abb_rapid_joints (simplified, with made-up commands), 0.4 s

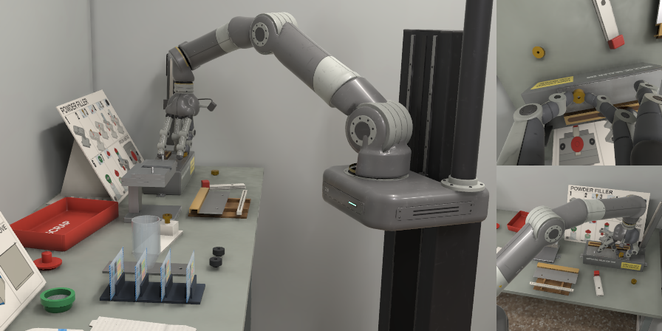R joints 64 53 -4 55 -20 87 -149, 361 -644 97, 3 4 -100, 57 82 5, 18, tips 0 -23 175, 30 103 172, 0 19 177, -30 103 172. Torso joints 691. Base. Camera 819 1273 493, -32 -92 -22, -94 33 2
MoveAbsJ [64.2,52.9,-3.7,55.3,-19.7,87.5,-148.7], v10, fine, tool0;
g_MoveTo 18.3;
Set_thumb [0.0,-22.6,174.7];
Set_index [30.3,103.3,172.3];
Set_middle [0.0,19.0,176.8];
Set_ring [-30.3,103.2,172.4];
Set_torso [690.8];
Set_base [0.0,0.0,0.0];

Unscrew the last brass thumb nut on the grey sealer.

MoveAbsJ [64.8,52.7,-2.5,55.2,-20.7,87.5,-154.2], v20, fine, tool0;
g_MoveTo 23.7;
Set_thumb [0.0,-26.0,175.0];
Set_index [30.3,107.5,169.2];
Set_middle [0.0,22.1,176.5];
Set_ring [-30.3,107.2,169.4];
Set_base [-0.1,0.0,0.0];
